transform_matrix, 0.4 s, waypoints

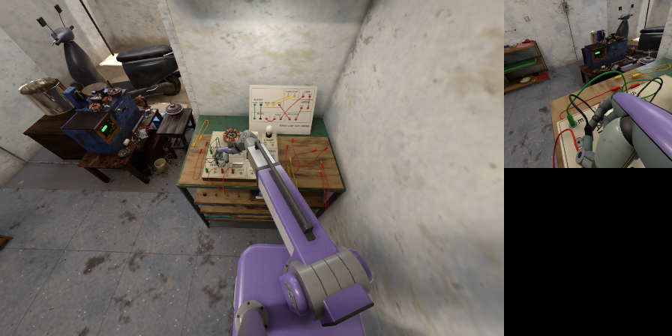R 547 377 946, -60 36 -72, 64 76 -15, 0, tips 18 37 104, 19 58 104, 7 32 70, -8 28 64, -17 31 56. Base. Head 2 55. Camera 29 175 1666, 58 2 -82, 4 -100 0
matrix: -0.489 0.638 -0.595 0.547 0.545 0.756 0.363 0.377 0.682 -0.147 -0.717 0.946; gripper: 0.000; thumb: 0.018 0.037 0.104; index: 0.019 0.058 0.104; middle: 0.007 0.032 0.070; ring: -0.008 0.028 0.064; little: -0.017 0.031 0.056
base: 0.000 0.000 0.000
head: 0.038 0.953

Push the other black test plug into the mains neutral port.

matrix: -0.522 0.642 -0.561 0.529 0.530 0.760 0.377 0.396 0.669 -0.100 -0.737 0.932; thumb: 0.018 0.042 0.101; index: 0.020 0.050 0.099; middle: 0.007 0.032 0.071; ring: -0.008 0.028 0.063; little: -0.017 0.031 0.058
